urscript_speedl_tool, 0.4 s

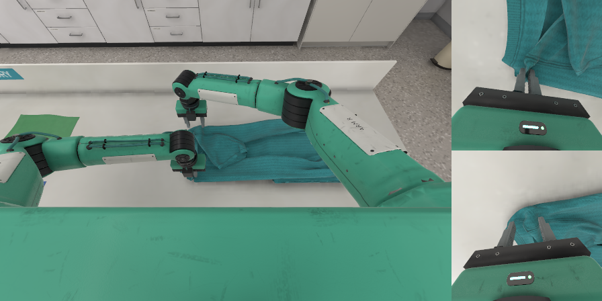R -127 637 490, 1 100 -1, 100 -1 1, 50. L -124 671 280, 0 100 0, 100 0 1, 8. Base. Head 0 60. Camera 1491, 0 87 50, 100 0 0

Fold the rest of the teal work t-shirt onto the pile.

speedl(in_tool([-0.028, -0.029, 0.034, -0.05, 0.02, 0.00]), a=5) # right
rq_move(131) # right
speedl(in_tool([0.000, 0.000, 0.000, 0.00, 0.00, 0.00]), a=5) # left
rq_move(239) # left
set_base([0.000, 0.000, 0.000])
set_head([0.00, 0.00])
